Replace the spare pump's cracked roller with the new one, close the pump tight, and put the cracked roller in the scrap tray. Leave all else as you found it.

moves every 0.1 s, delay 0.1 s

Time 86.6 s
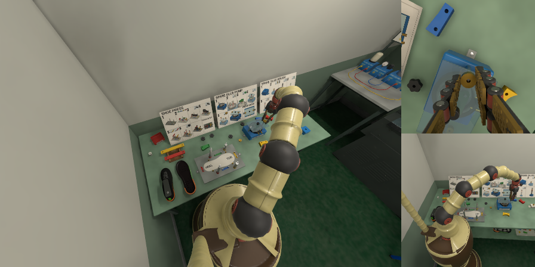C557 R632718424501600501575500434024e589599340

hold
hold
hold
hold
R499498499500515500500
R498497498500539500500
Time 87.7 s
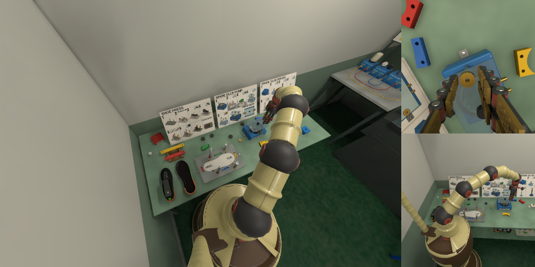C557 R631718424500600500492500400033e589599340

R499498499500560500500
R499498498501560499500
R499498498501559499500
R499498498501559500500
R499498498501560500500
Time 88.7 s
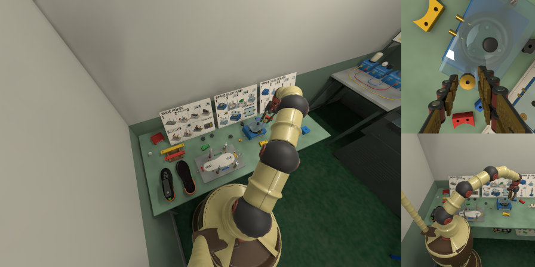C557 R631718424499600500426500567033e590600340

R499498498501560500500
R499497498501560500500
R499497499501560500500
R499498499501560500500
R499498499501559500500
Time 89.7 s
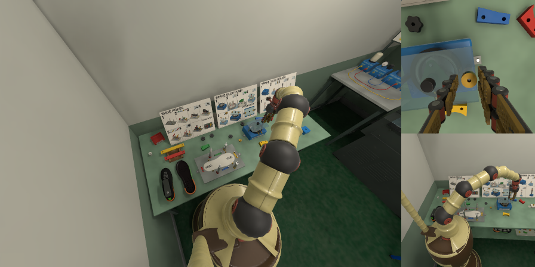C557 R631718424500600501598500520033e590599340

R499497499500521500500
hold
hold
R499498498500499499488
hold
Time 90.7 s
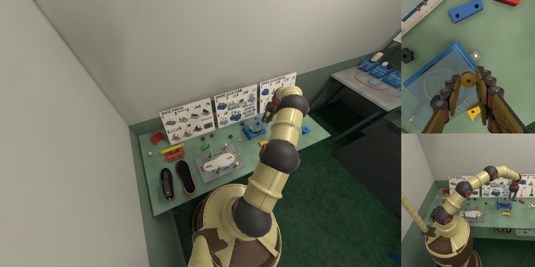C557 R631718424500600500598500480025e589599340

R498498498500500500495
hold
R498498498500484500500
R498498498500460500500
R498498498500445500500
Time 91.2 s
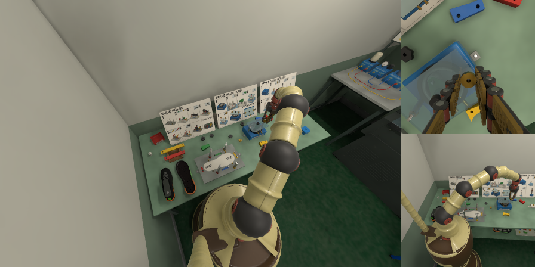C557 R631718424500600501599500488024e589599340

R498498498499441500500
R498498499499440500500
R498498499499439500500
R497498499499439501500
R497498498499440501500
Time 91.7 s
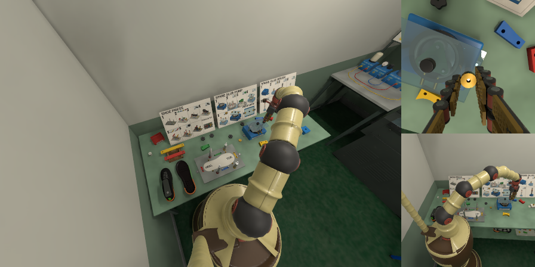C557 R631718424500600501559499581024e589599340

R497498498499440501500
R497498498499439501500
R497498498499439501500
R497498498499440500500
R496498498499440500500
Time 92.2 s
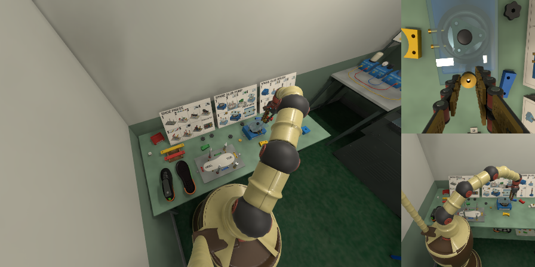C557 R631718424499600500454499589024e589599340

R496498497498439500500
R497497497498439501500
R497497497498439501500
R497497497499440500500
R497498497499440500500
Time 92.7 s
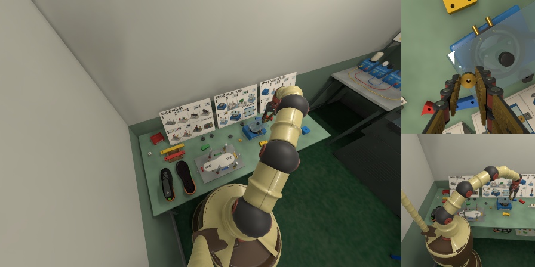C557 R631718424500600499401500488024e589599340

R497498497499439500500
R497498497499439500500
R497497497498440500500
R497497497498440500500
R497497497498439501500
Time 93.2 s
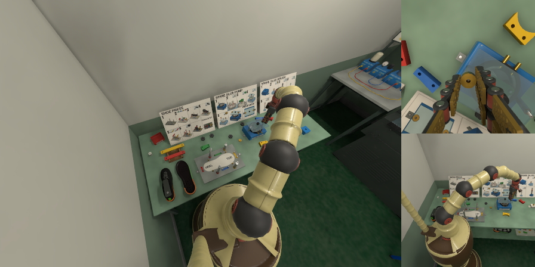C557 R631718424501600500456501410024e589599340

R498498497499439501500
R498498497499440500500
R498498497499440500500
R498498497499455500500
R498498497499478500500
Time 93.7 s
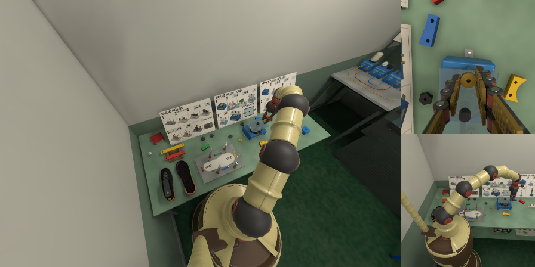C557 R631718424501600501561500421024e589598340

hold
hold
R499498498500500500500
hold
hold
hold
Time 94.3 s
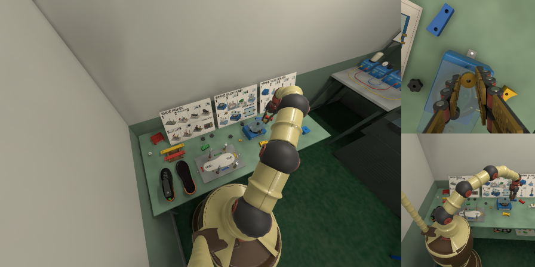C557 R631718424501600501575500433024e589598340

hold
R499498498500500500514
R499498498500500500509
hold
hold
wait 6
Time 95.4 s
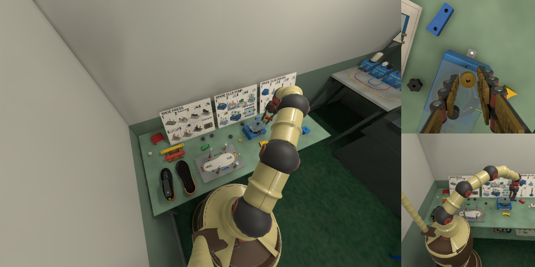C557 R632718424501600501575500433033e589599340

R499497499500511500500
R498497498500534500500
R498498498500552500500
R499498498500559500500
R499498499501560500500
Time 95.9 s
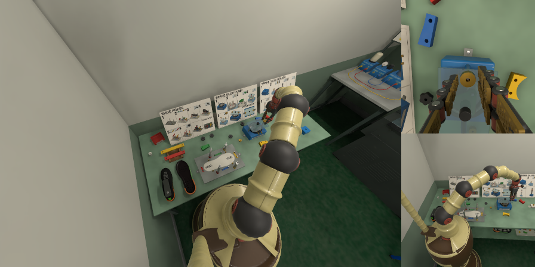C557 R631718424501600500529500404033e589599340

R499497499501560499500
R499497498501560500500
R499497498501560500500
R500498498501559500500
R499498499500559500500
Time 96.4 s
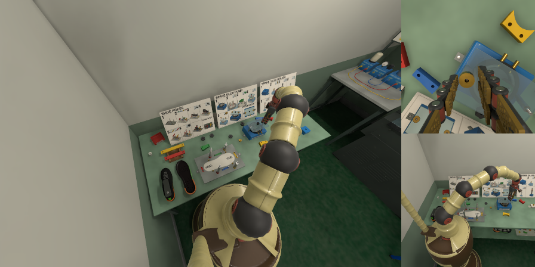C557 R631718424500600499435500424033e589599340

R499498499500560500500
R499498499501560500500
R499498498501560500500
R499498498501560500500
R499498498500559500500
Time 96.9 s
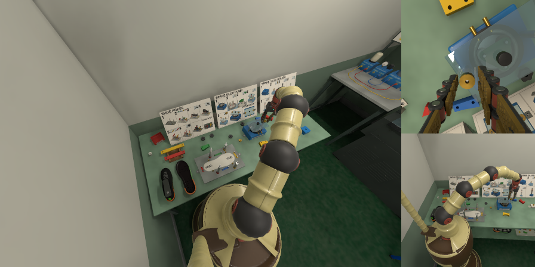C557 R631718424499600499403499524033e590600340

R499498498500559500500
R499498499501560499500
R498498499501560499500
R498498498501559500500
R499497498501559500500
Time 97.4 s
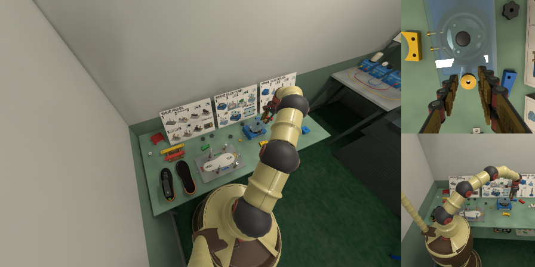C557 R631718424499600500478500598033e590600340

R500497498501560500500
R499498499501560500500
R499498499501560500500
R499498499501560500500
R499498498501559499500
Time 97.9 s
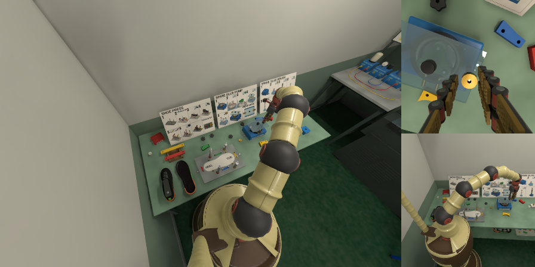C557 R631718424500600501584500554033e590599340

R499498498501559499500
R499497499501549500500
R499497499500526500500
hold
hold
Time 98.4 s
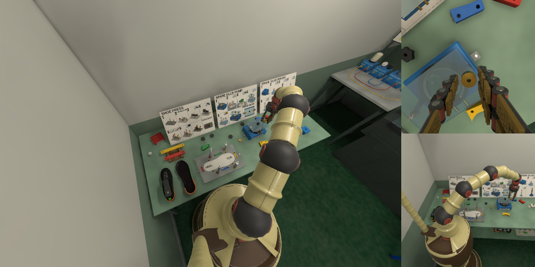C557 R632718424500600501598500480033e589599340

R499498498
R499498498500500500488
hold
hold
hold
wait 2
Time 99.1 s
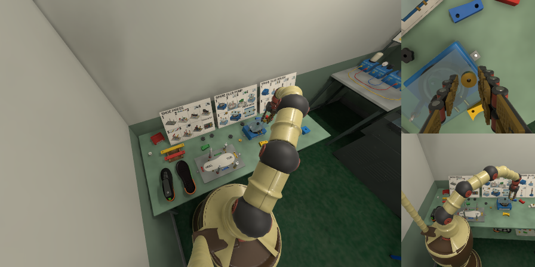C557 R631718424500600500598500479031e589599340

hold
hold
R498498499501488500494
R498498499500465500500
R498498498500448500500
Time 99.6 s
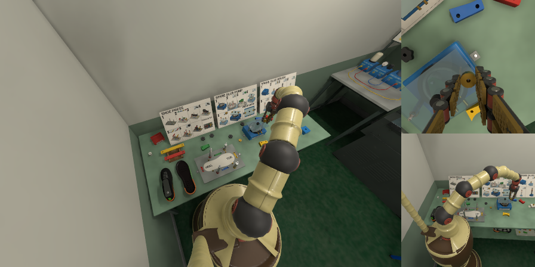C557 R631718424500600501599500486024e589599340

R498498498499441500500
R498498498499440500500
R498498499499439501500
R497498498499439501500
R497498498499440501500
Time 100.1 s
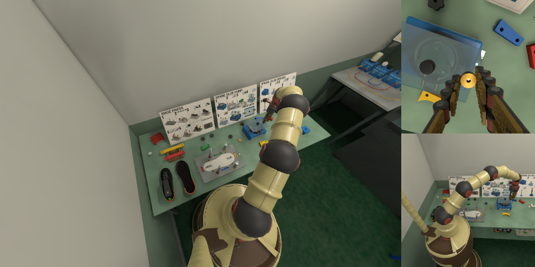C557 R631718424500600501553500584024e589599340

R497498498499440501500
R497498498499439501500
R497497498499439500500
R497498498499440500500
R497498498499440501500
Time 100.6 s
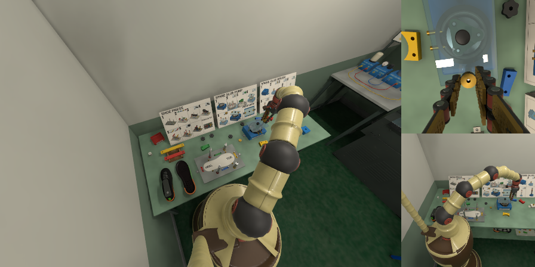C557 R631718424500600501448500586024e589599340

R497498498498439501500
R497497497498439500500
R496497497499440500500
R497497497499440500500
R497498497499439500500
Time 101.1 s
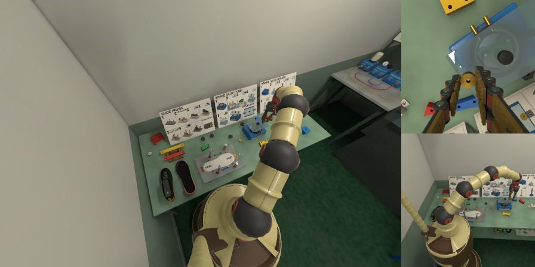C557 R631718424500600500400500503024e589599340

R497498497499439500500
R497497497498440500500
R497497497498440500500
R497497497498439500500
R498497497499439501500
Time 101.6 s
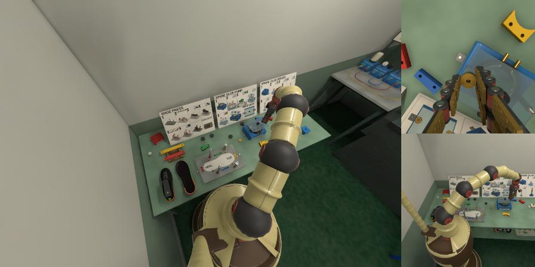C557 R631718424501600500452500412024e589599340

R498498497499440501500
R498498497499440500500
R498498497498440500500
R498498497498451500500
R498498497499473500500
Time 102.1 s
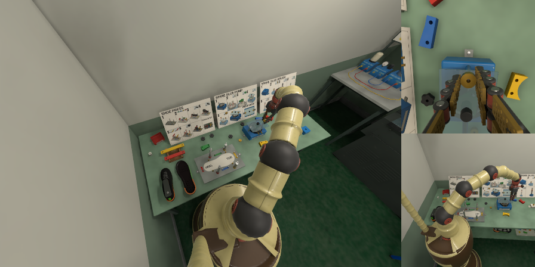C557 R631718424501600501557500418024e589598340

hold
hold
R499498498500500500500
hold
hold
hold
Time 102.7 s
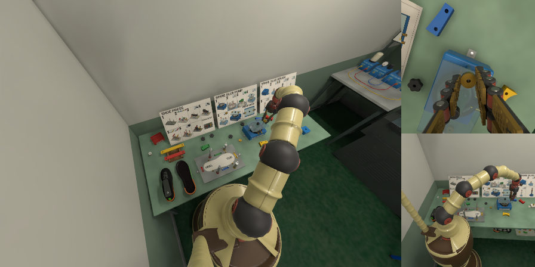C557 R631718424501600501575500433024e589599340

hold
hold
hold
hold
hold
R499498498500500500514
R499498498500500500509
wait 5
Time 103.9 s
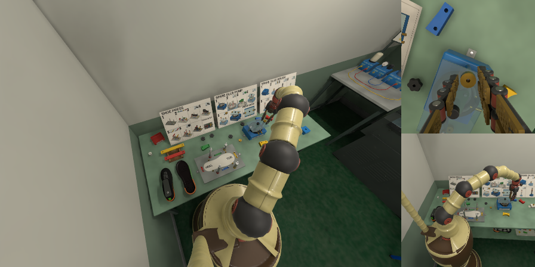C557 R632718424501600501575500433033e589599340

hold
R499497499500513500500
R498497498500537500500
R498498498501554500500
R499498498501559499500
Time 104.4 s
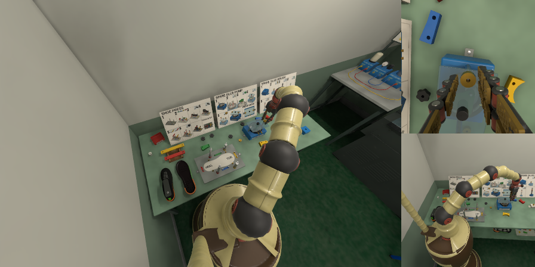C557 R631718424500600500537500407033e589599340

R499497498500559500500
R499498499501560500500
R500498499501560500500
R499498498501560500500
R499497498500560500500
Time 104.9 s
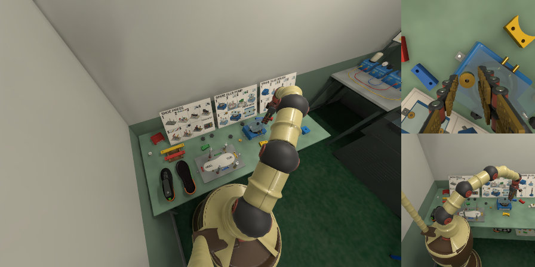C557 R631718424500600500433500425033e589599340

R499498498500559500500
R499498499501559499500
R499499498501560499500
R499498498501560500500
R499497498501560500500
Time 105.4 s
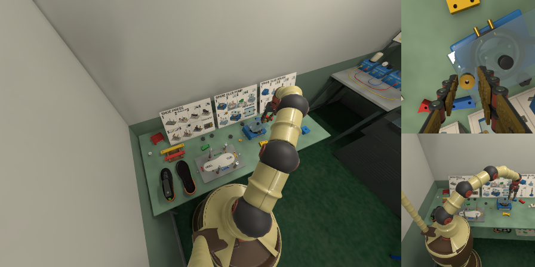C557 R631718424500600499401500515033e589599340

R499497499501559500500
R499498499501559500500
R499498499501560500500
R499498498501560500500
R499498498501560500500
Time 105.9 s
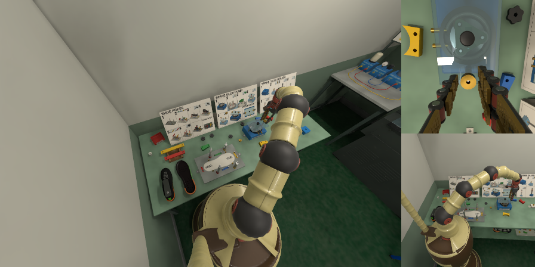C557 R631718424499600500480500598033e590599340

R499498498501560500500
R498497499501559500500
R498497499501559500500
R499498499501560500500
R499498498501560500500
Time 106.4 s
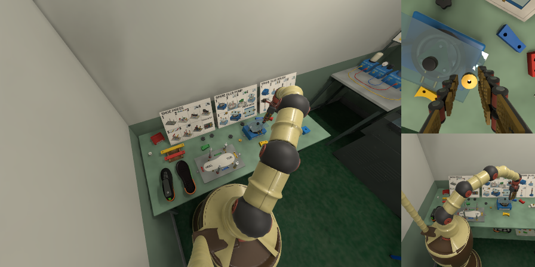C557 R631717424500600501571500570033e590599340

R499498498501559500500
R499498498501559500500
R499498499500547500500
R499498499500523500500
hold
